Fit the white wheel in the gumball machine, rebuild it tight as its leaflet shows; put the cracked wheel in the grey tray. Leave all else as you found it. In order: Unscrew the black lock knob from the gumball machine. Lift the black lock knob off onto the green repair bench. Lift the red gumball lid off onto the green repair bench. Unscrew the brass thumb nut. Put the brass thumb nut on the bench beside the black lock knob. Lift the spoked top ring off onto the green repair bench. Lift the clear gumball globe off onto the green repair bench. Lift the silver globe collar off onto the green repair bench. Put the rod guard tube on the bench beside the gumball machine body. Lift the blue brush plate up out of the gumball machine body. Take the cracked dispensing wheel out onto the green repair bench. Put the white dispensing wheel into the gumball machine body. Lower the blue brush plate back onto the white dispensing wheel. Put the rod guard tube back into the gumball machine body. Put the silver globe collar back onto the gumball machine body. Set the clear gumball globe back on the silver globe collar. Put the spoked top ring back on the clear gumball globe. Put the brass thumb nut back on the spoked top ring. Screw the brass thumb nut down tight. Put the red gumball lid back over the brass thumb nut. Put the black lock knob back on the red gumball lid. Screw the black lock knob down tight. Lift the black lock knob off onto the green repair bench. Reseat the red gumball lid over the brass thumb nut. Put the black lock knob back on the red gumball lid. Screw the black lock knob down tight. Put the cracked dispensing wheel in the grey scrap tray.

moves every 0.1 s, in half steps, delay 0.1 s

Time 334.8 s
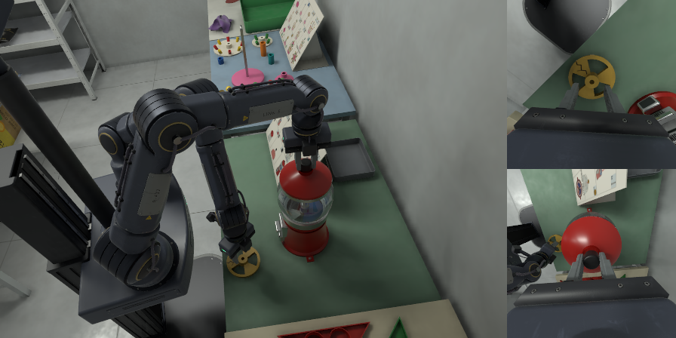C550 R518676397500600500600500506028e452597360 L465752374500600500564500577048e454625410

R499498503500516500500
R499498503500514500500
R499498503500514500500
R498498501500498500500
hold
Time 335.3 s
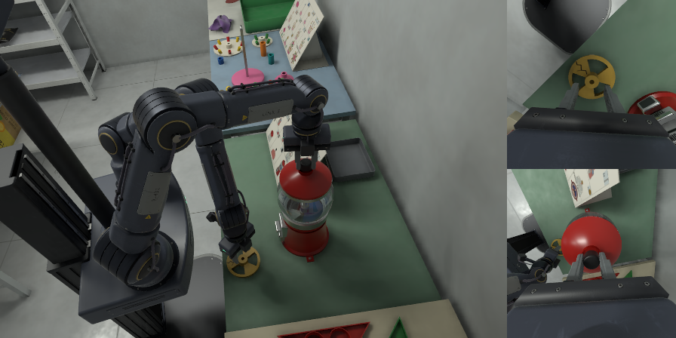C550 R518676397500600500600500497028e452597361 L465752374500600500564500577048e454625410

hold
hold
hold
L498516501
L496532501
L496536501
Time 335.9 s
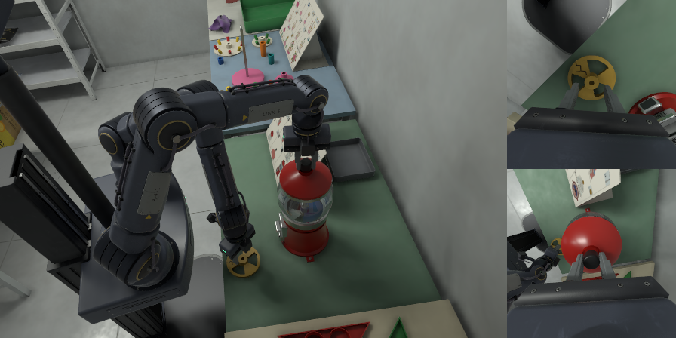C550 R518676397500600500600500498028e452597361 L465756375499600500564500577048e455627409

L498534501
L498528501
L498518501
L498508501
hold
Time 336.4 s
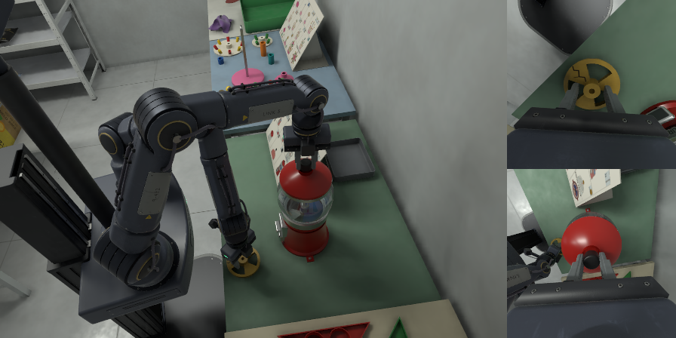C550 R518676397500600500600500498028e452597361 L465762375499600500564500577048e456632405

hold
L498498501500500500460
L498500501500500500460
L498500501500500500460
hold
L498498501500500500460
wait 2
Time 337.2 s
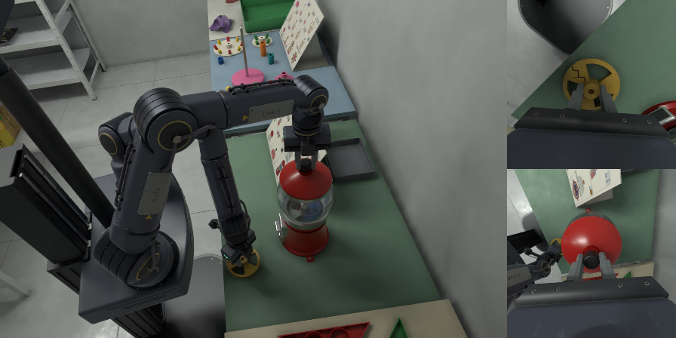C550 R518676397500600500600500499028e452597361 L465762375499600500564500577029e456632405

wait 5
L500498500
hold
hold
hold
R498498501499500498518 L500480500
L498458501
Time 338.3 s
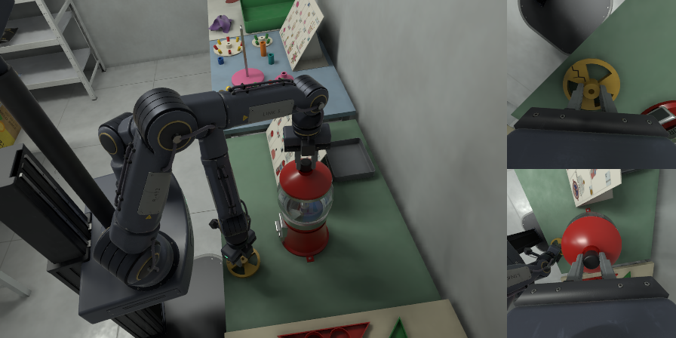C550 R518676397500600500600500499028e452597361 L465761374499600500564500577029e456631406

L499432504
L499414509
L502408527500502500500
R498496501 L505408547
R498480501 L506414563500502500500
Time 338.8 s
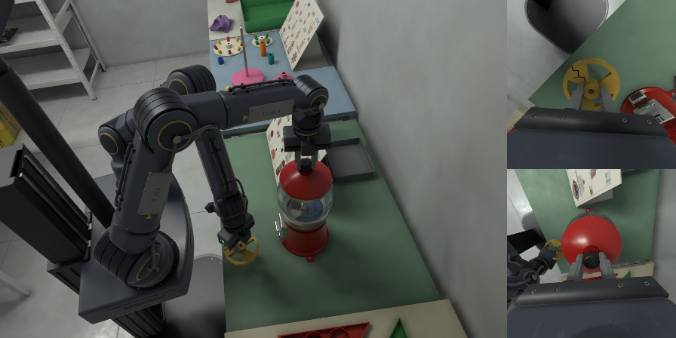C550 R518676397500600500600500499029e452597361 L466742379500600500565500576029e451619416

R496460501 L508418569500504500500
R492444496500498500500 L509422571500504500500
R487440485500494500500 L509422573500504500500
R477456468500486500500 L512424574502504499500
R466474448500480500500 L514424575503504501500
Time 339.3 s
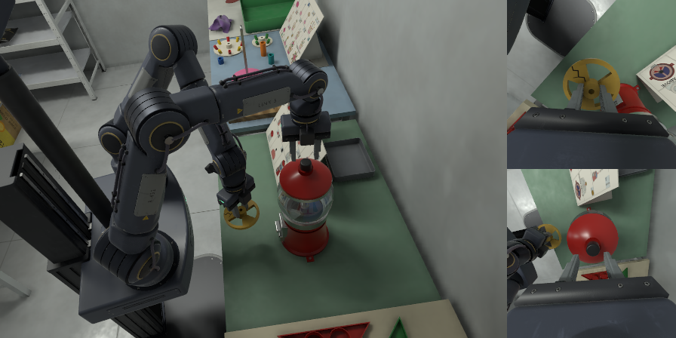C550 R515664394500600500600500504046e448593355 L469718400500600500567500574029e437602444

R453490427500472500500 L518432574501508502500
R443496411500466500500 L524436580500510500500
R438500407500462500500 L529442583500510500500
R438500407500462500500 L534446586502512499500
R439500404498462501500 L539452588500514500500
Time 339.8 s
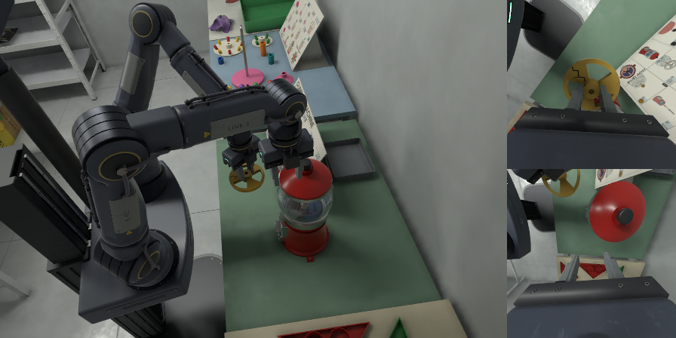C550 R501663371501600500594499535046e435586333 L476701421500600500574500568029e425598460

R439500404498462501500 L541460587500516500500
R440500406499464503500 L546466588502516499500
R440500408499464503500 L548470587502516499500
R440500406498462501500 L550472589502518499500
R440498406500464500500 L550474587500518500500e511524532
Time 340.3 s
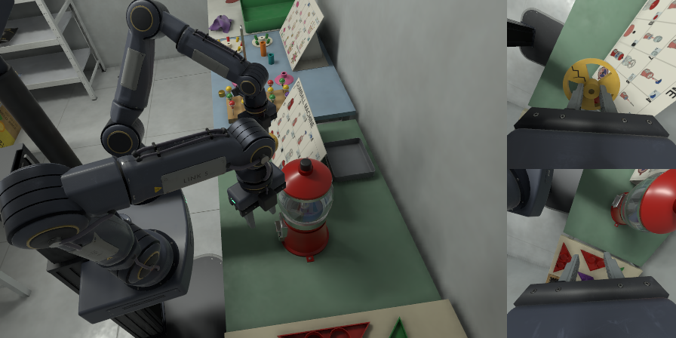C550 R485663346501600500576500565046e419589307 L489692446499600500583501555029e422600468

R440498406500464500500 L550474589500518500500
R440500406498464501500 L551474591501520497500
R448500420498468501500 L550472589501520497500
R458498436499474503500 L549474585502518499500
R471498457499484503500e474528466 L541478575500514500500
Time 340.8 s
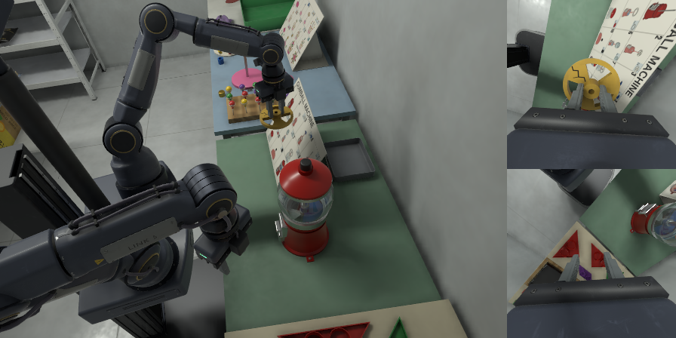C550 R471664324501600501552499585046e402601287 L503685469499600500592501540029e428608475

R483498474498492501500 L532482559500512500500
R492498488498496501500 L521488539501508497500
L511492522501504497500
L503494510
hold
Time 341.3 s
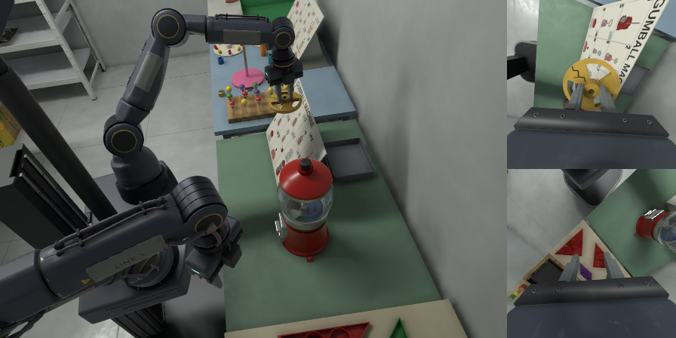C550 R470663320500600500549500587046e400603284 L509682479500600500594500534029e431612477

hold
hold
R496500499
hold
R497500499
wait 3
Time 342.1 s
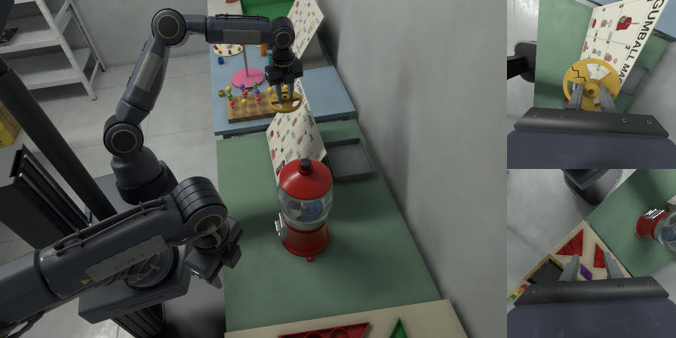C550 R469664320500600500549500587046e400603284 L509682479500600500594500534029e431612477

B503501498
B512506491
B524512482
B537518473
B546522466
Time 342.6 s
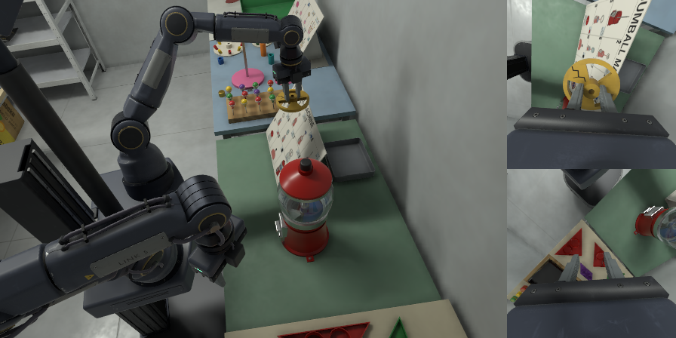C550 R474664323500600500553500585046e403603291 L521682479500600500596500529029e444612482

B552524461
B554525460
B554525460
B549523463
B542520468
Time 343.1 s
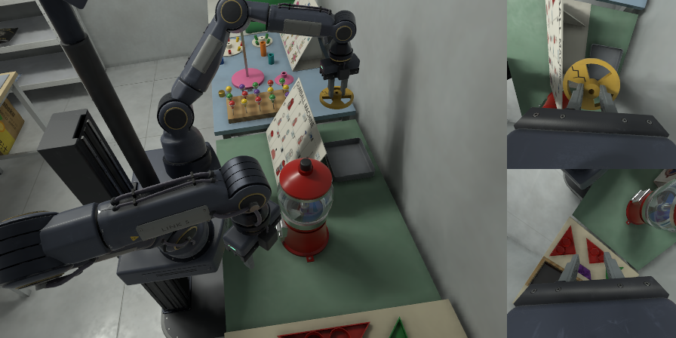C550 R489664330500600500565500576046e414603308 L559683478500600500599500515029e482612491

B531515477
B520510485
hold
hold
hold
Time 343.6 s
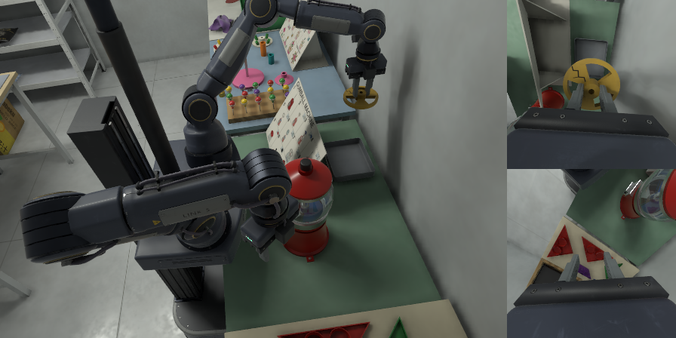C550 R494664332500600500568500573046e417604313 L570682476500600500599500510029e494611493

hold
hold
hold
hold
L496518501
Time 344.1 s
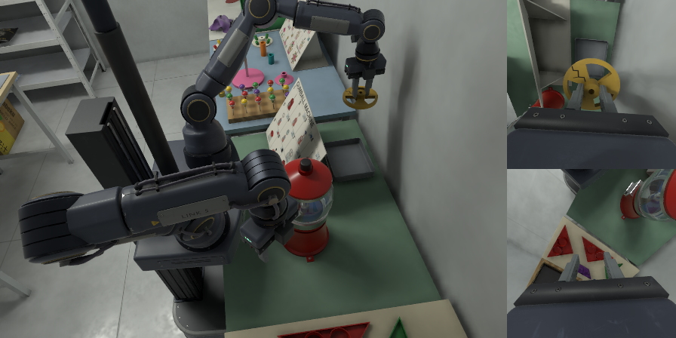C550 R494664332500600500568500573046e418603314 L570682476500600500599500510029e495612493

L497542503
L496570506
L494590506
L494604506
L495604504
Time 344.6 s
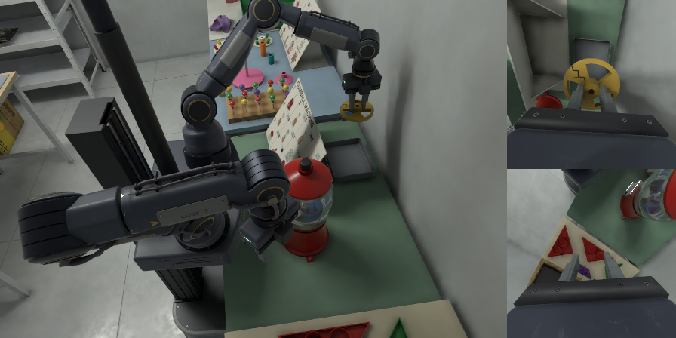C550 R494664332500600500568500573046e418603314 L570703477500600500599500510029e498617496

L495602504
L497598503
L497600503
L498598501
L498600501
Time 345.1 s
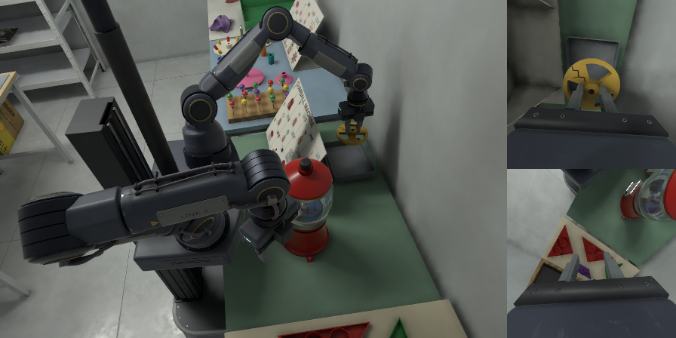C550 R494664332500600500568500573046e418603314 L569728478500600500599500510029e505626497

L500594500
L498580501
L498564501
L498542501
L498528501
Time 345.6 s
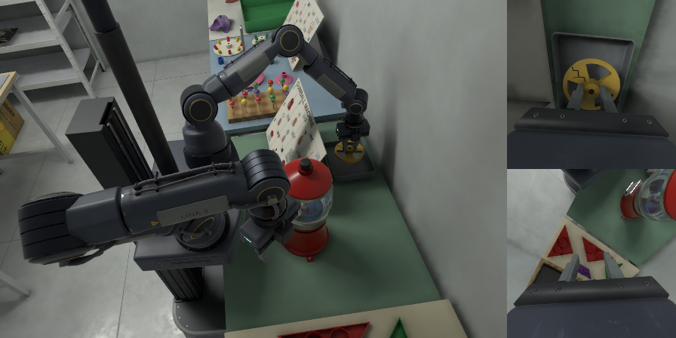C550 R494664332500600500568500573046e418604314 L569751478500600500599500510029e512641496

L498524501
L498524501
L497528499
L500526500
L500522500
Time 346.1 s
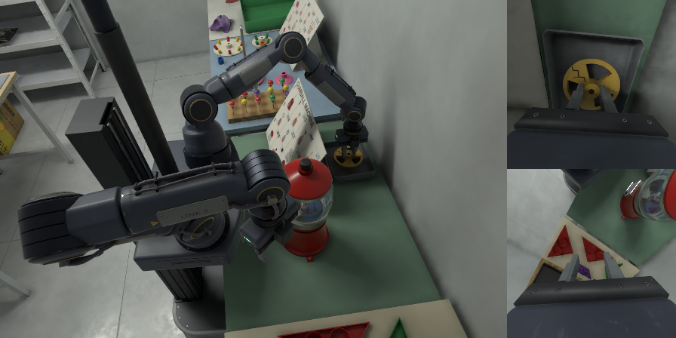C550 R494664332500600500568500573046e418604314 L569759478500600500599500510029e515646495

L498516501
L498508501
L498502501
hold
hold
L498498501500500500519
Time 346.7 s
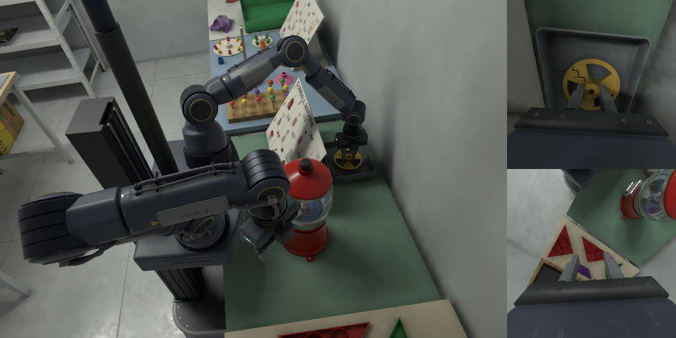C550 R494664332500600500568500573046e418604314 L569761478500600500599500510029e515648495

hold
hold
hold
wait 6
L498490501
L498474501e492486509
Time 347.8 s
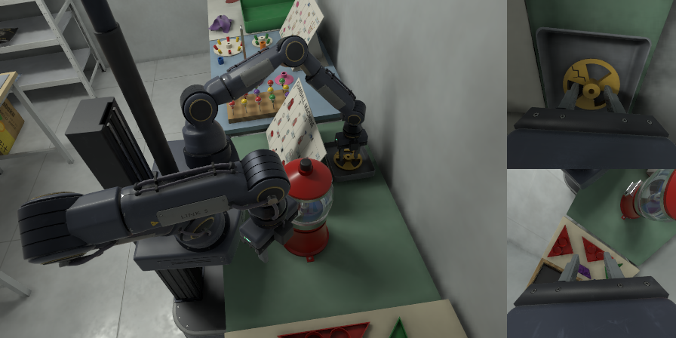C550 R494664332500600500568500573046e418604314 L569761478500600500599500510048e515648495

L497450499
L498426501
L500410500
L497402499
L497398499
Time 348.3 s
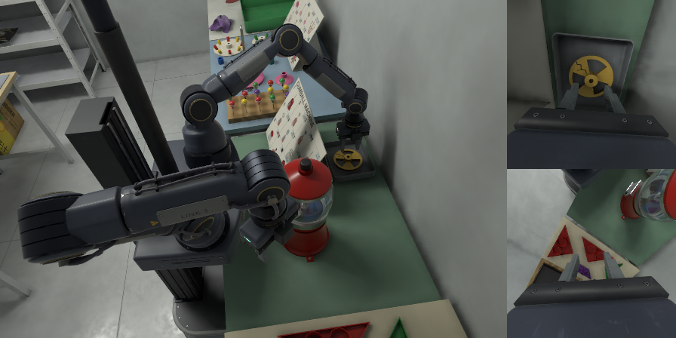C550 R494664332500600500568500573046e418603314 L569743478500600500599500510048e509634497

L498398501
L498400501
L498396501
L498398501
L498398501
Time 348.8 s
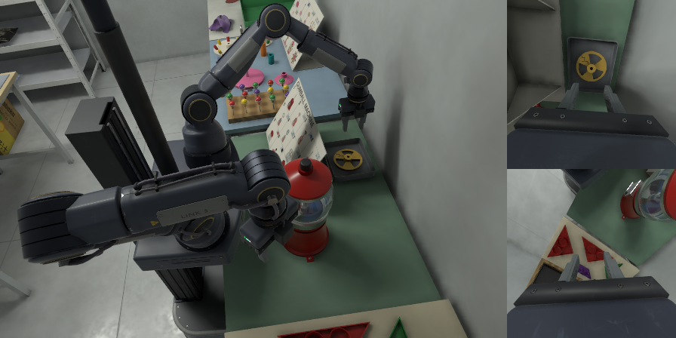C550 R494664332500600500568500573046e418603314 L569716478500600500599500510048e501620496

L497398499
L497400499
L498410501
L498428501
L498450501
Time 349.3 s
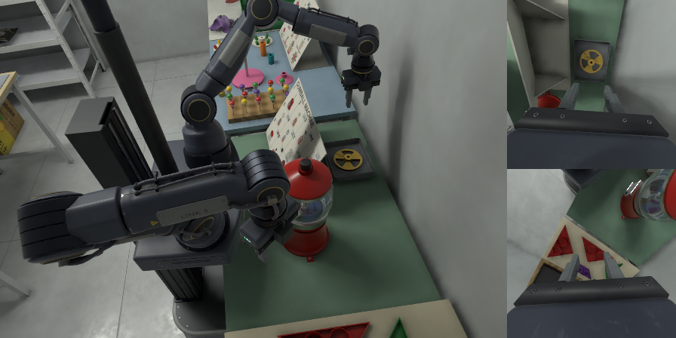C550 R494664332500600500568500573046e418603314 L569690478500600500599500510048e494612494

L498466501
L498482501
hold
L498498501
hold
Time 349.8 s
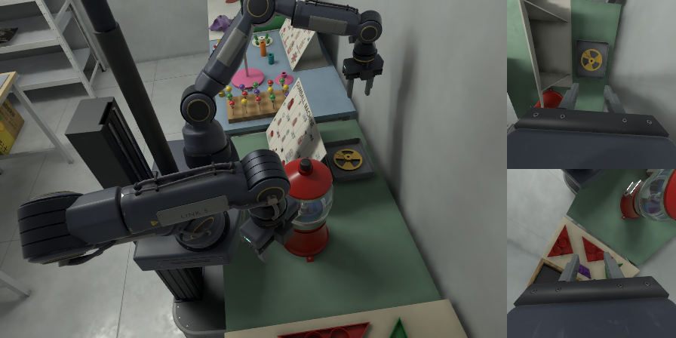C550 R494664332500600500568500573046e418603314 L569684478500600500599500510048e494611494

hold
hold
hold
hold
hold
